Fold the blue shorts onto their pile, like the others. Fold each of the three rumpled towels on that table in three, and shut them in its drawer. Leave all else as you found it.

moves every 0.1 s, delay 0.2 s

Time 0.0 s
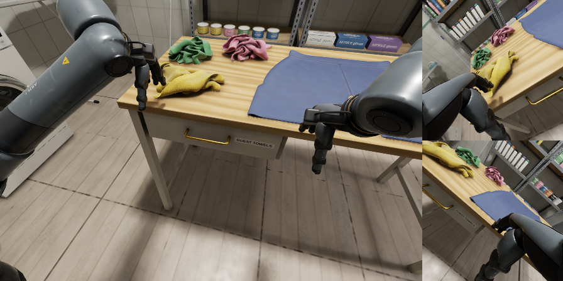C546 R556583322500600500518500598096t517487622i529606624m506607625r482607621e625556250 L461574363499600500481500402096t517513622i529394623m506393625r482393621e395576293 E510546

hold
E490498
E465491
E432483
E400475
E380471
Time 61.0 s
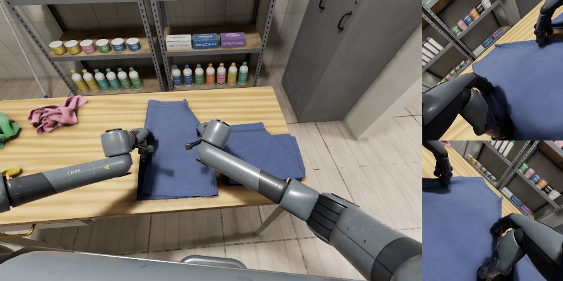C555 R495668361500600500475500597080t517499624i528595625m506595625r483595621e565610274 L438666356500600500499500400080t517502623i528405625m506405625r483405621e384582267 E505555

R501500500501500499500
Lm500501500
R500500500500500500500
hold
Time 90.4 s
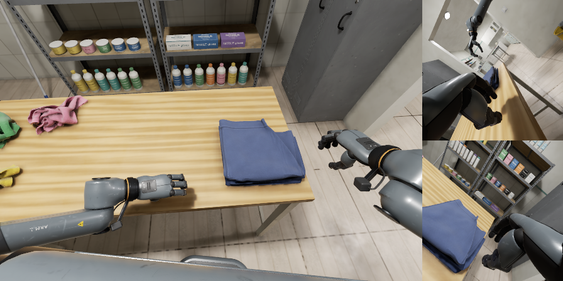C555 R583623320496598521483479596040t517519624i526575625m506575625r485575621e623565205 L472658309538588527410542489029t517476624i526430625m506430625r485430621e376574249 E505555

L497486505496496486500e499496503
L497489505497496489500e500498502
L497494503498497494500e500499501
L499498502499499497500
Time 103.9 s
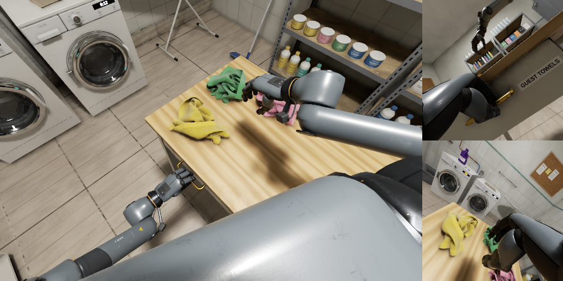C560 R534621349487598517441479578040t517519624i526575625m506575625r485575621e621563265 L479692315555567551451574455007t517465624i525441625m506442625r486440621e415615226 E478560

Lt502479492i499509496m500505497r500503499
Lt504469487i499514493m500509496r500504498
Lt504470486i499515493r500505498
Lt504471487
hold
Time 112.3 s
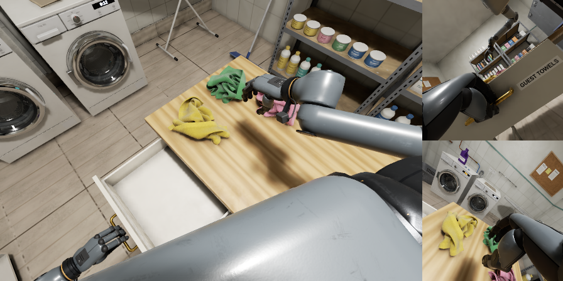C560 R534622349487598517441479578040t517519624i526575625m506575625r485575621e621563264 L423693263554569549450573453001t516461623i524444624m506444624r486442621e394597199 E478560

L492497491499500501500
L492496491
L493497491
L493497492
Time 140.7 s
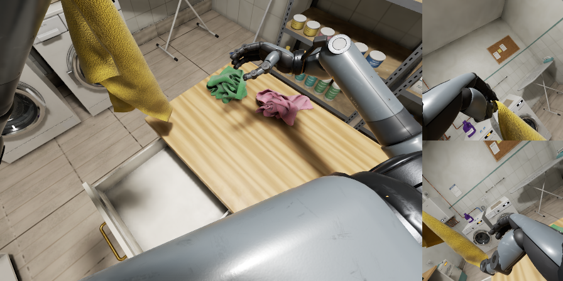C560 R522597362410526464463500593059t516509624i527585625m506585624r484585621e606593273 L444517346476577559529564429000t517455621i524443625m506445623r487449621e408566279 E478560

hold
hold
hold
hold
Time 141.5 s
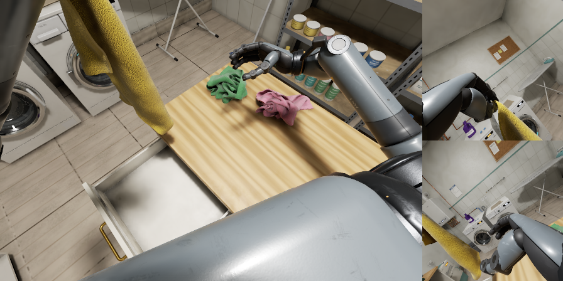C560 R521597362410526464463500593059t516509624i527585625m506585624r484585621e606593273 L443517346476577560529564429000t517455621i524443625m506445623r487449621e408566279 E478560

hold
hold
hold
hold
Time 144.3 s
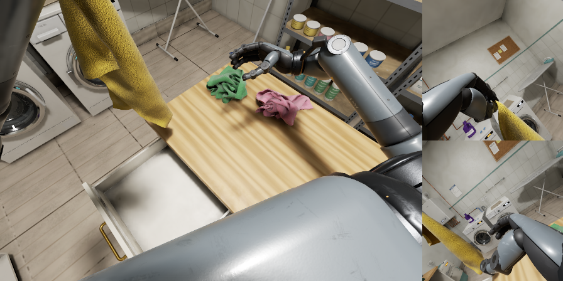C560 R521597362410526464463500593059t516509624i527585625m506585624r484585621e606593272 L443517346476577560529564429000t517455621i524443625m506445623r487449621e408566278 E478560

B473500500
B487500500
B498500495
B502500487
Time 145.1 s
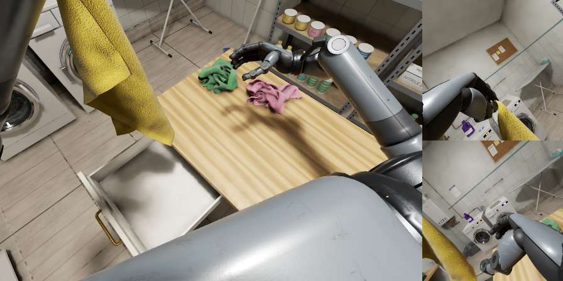C561 R522597361410526464463501593059t516509624i527585625m506585624r484585621e607593271 L443517346477577559529564428000t517455621i524443625m506445623r487449621e409566277 E478560

B500500445
B501500440
B501500434
R502499499 L502499499 B500500429
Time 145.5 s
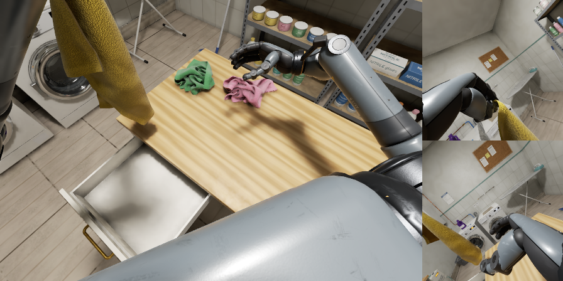C560 R522597362410526464463500593059t516509624i527585625m506585624r484585621e606593273 L444516346476577560528564429000t516455621i524443625m506445623r487449621e408566280 E478560

B500500425
B500500421
R500500499 L500499500 B500500419
B500500417
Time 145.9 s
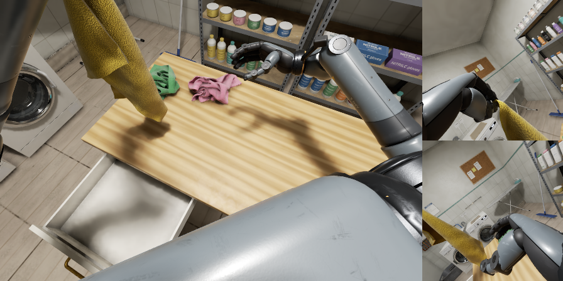C560 R522597362410526464463500593059t516509624i527585625m506585624r484585621e608593270 L444517346477577560529564429000t517455621i524443625m506445623r487449621e410566282 E478560

B500500418
B500500418
B500500420
B500500422
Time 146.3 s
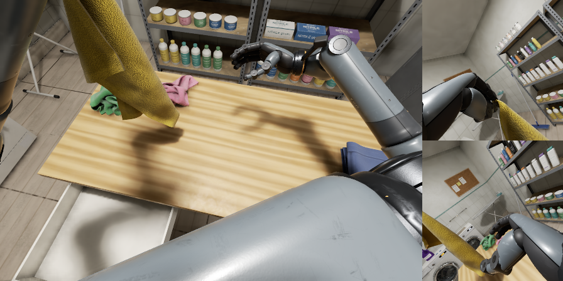C560 R522597362410526464463500593059t516509624i527585625m506585624r484585621e606593272 L444517346476577560529564429000t517455621i524444625m506445623r487449621e408566279 E478560

B500500426
B500500430
B500500436
B500500442
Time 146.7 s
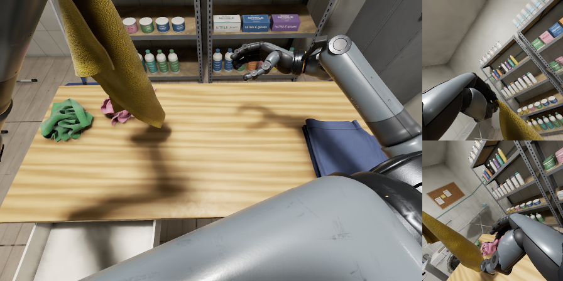C560 R522597362410526464463500593059t516509624i527585625m506585624r484585621e606593272 L444517346476577560529564429000t517455621i524444624m506445623r487449621e408566279 E478560

R499500500 L499500499 B500500449
B500500456
B500500464
B500500472
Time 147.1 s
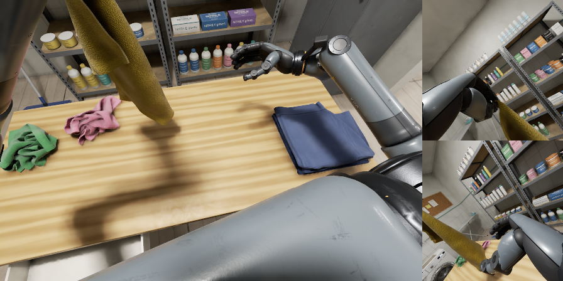C560 R522597362410526464463500593059t516509624i527585625m506585624r484585621e606593273 L444517346476577560529564429000t517455621i524444624m506445623r487449621e408566279 E478560

R498499499 L499500499 B500500481
B500500490
R498500500 L498499499
hold
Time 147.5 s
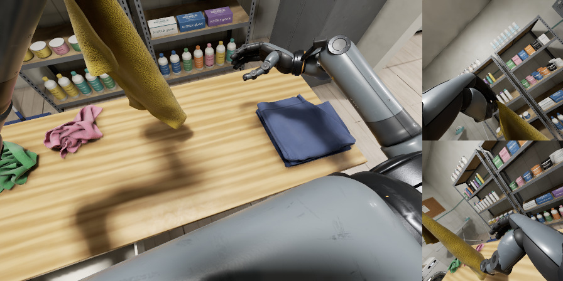C560 R521597362410526464463500593059t516509624i527585625m506585624r484585621e606593273 L444517346476577560529564429000t517455621i524444624m506445623r487449621e408566279 E478560

hold
hold
hold
hold
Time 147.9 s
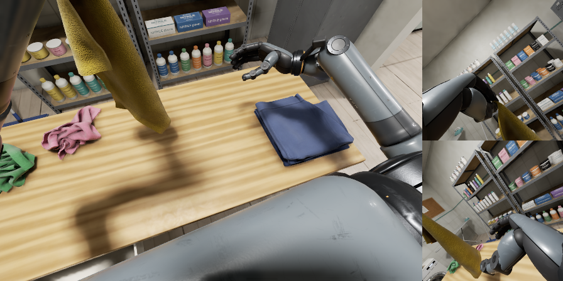C560 R521597362410526464463500593059t516509624i527585625m506585624r484585621e606593273 L443517346476577560529564429000t517455621i524444624m506445623r487449621e408566279 E478560

E510492
E534472
E562449
E579435
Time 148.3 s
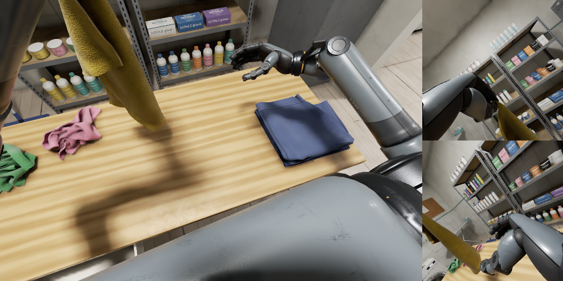C560 R522597362410526465464500593059t516509624i527585625m506585624r484585621e606593272 L444517347477577560528564429000t517455621i524444624m506445623r487449621e408566280 E478560

E575439
E550459
hold
hold
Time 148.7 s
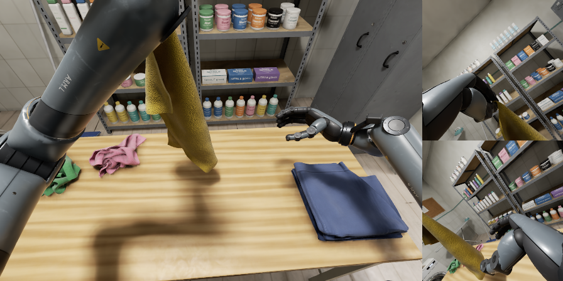C547 R558602347404526492491500600059t516509624i527585625m506585624r484585621e613598237 L479521355495577564507564424000t517455621i524444624m506445623r487449621e425571301 E495546

hold
hold
hold
hold
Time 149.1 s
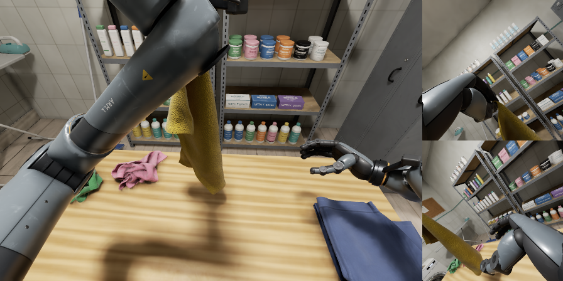C542 R568603341403526500500500600059t516509624i527585625m506585624r484585621e614600227 L490523355500577564500564423000t517455621i524444624m506445623r487449621e432573306 E500542

hold
hold
hold
hold
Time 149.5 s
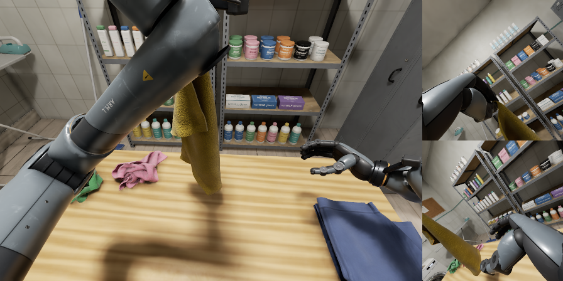C542 R568603341403526500500500600059t516509624i527585625m506585624r484585621e614600227 L490523355500577564500564423000t517455621i524444624m506445623r487449621e432573306 E500542

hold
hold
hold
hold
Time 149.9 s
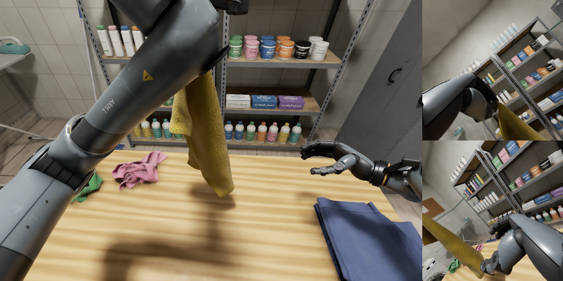C542 R568603341403526500500500600059t516509624i527585625m506585624r484585621e614600227 L490523355500577564500564423000t517455621i524444624m506445623r487449621e432573306 E500542

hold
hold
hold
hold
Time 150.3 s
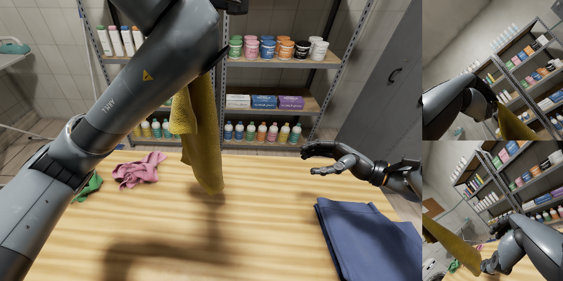C542 R568603341403526500500500600059t516509624i527585625m506585624r484585621e614600227 L490523355500577564500564423000t517455621i524444624m506445623r487449621e432573306 E500542

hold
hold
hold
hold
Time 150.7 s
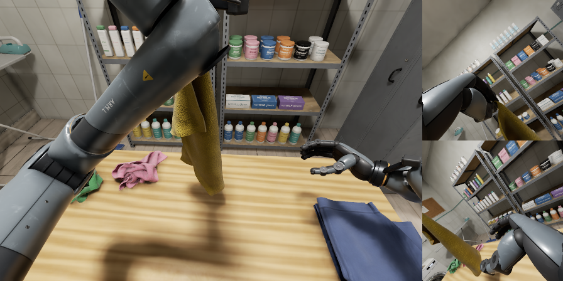C542 R568603341403526500500500600059t516509624i527585625m506585624r484585621e614600227 L490523355500577564500564423000t517455621i524444624m506445623r487449621e432573306 E500542

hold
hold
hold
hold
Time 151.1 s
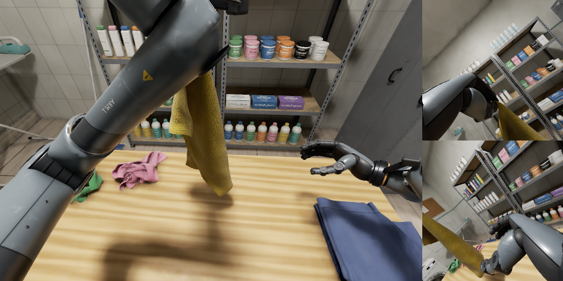C542 R568603341403526500500500600059t516509624i527585625m506585624r484585621e614600227 L490523355500577564500564423000t517455621i524444624m506445623r487449621e432573306 E500542

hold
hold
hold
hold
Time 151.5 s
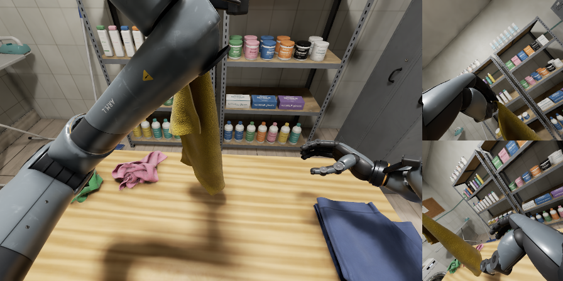C542 R568603341403526500500500600059t516509624i527585625m506585624r484585621e614600227 L490523355500577564500564423000t517455621i524444624m506445623r487449621e432573306 E500542

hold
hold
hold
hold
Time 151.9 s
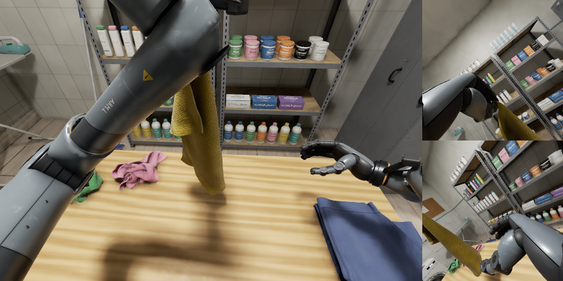C542 R568603341403526500500500600059t516509624i527585625m506585624r484585621e614600227 L490523355500577564500564423000t517455621i524444624m506445623r487449621e432573306 E500542

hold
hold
R495496499500501501500
R490492499t500501500r500499500
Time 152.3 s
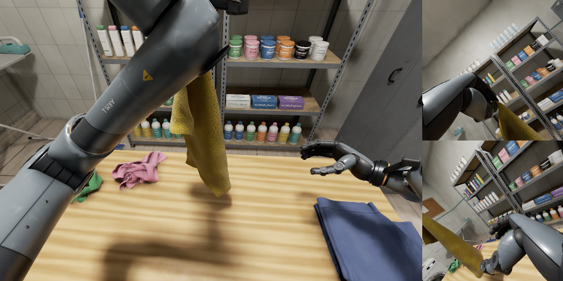C542 R568603341403526500500500600059t516509624i527585625m506585624r484585621e614600227 L490523355500577564500564423000t517455621i524444624m506445623r487449621e432573306 E500542

R484487498499502502500i500499500m500499500
R478483497499504503500i500498500r500498500
R473480497499504504500t500504500
R470479497499504504500t500502500i500498500m500498500r500498500
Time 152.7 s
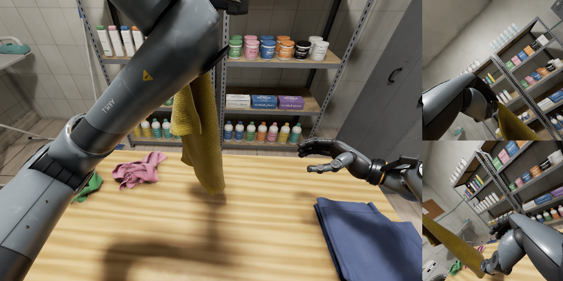C542 R564600340403524502502501600059t516509624i527585625m506585624r484585621e614599226 L490523355500577564500564423000t517455621i524444624m506445623r487449621e432573306 E500542

R469480497499505505500t500503500m500499500
R468481497499505505500t500501500i500498500m500498500r500498500e513479501
R468482498499505505500t500503500m500499500e516472506
R468484498499505505500t501507500i500496500m500498500r500498500e512478509
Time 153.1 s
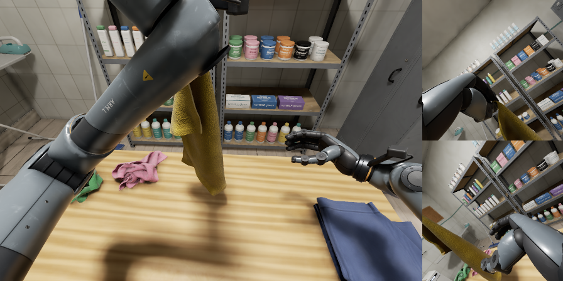C542 R552591340402518508509503600055t517512624i527583625m506583624r484583621e617595224 L490523355500577564500564423000t517455621i524444624m506445623r487449621e432573306 E500542

R468487497499504505500t500501500i500499500m500499500e495511507
R468488496499504505500i500499500m500499500e475545504
R469490497499506504500m500498500r500499500
R469493498499508503500t500499500i500499500r500499500
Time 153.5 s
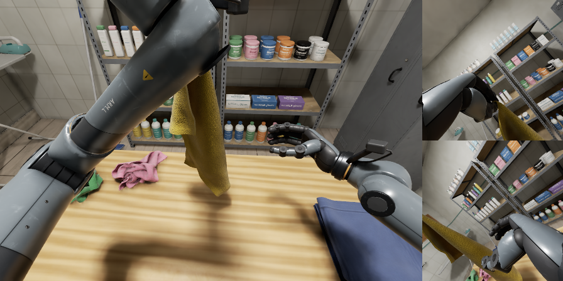C542 R538584339402512514515505599048t517517624i527580625m506582624r484581621e620589227 L490523355500577564500564423000t517455621i524444624m506445623r487449621e432572306 E500542

R471494499499510502500e467535507
R474495499499510501500r500499500e485513510
R476497498499510501500m500499500r500499500e484513509
R474496498499512501500e465526508
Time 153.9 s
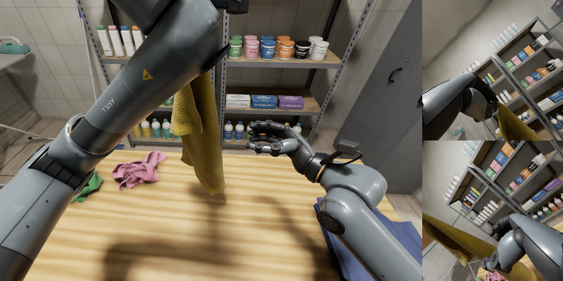C542 R524580338404507525526508596049t517514624i527579625m506580624r484580621e604611229 L490523355500577564500564423000t517455621i524444624m506445623r487449621e432572307 E500542

R469496497499515501500t500501500i500499500m500499500r500499500e445534507
R465496497498516501500t500504500i500498500
R464496497498516501500t500501500i500499500m500499500r500499500
R467496498499514501500t500503500i500498500m500499500r500499500e447514508
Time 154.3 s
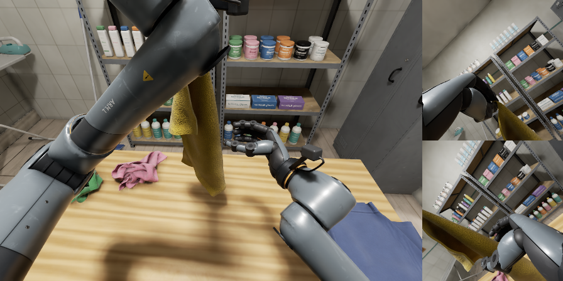C542 R512579338410507543543511590048t517514624i526579625m506579624r485579621e588621233 L490523355500577564500564423000t517455621i524444624m506445623r487449621e432573306 E500542

R471497498499512500500t500499500i500499500e466506514
R479498499499509500500e480502516
R485499499499507501500t500499500e488500513
R491500499i500501500
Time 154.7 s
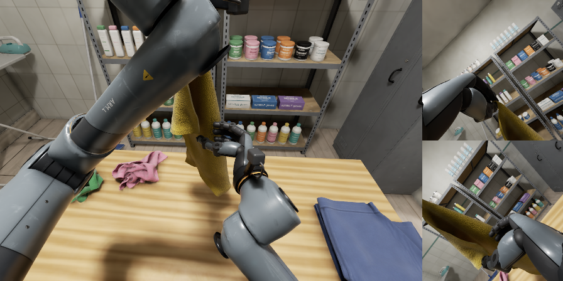C542 R499578338421507561561513578044t517517624i526577625m506578624r485578621e566629237 L490523355500577564500564423000t517455621i524444624m506445623r487449621e433572307 E500542

R497500499500501500500
hold
R501500500
hold
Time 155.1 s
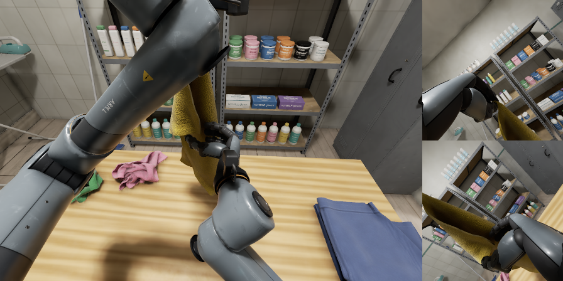C542 R494578337425507566566514573045t517516624i526578625m506578624r485578621e562629240 L490523355500577564500564423000t517455621i524444624m506445623r487449621e432573306 E500542

hold
hold
hold
hold
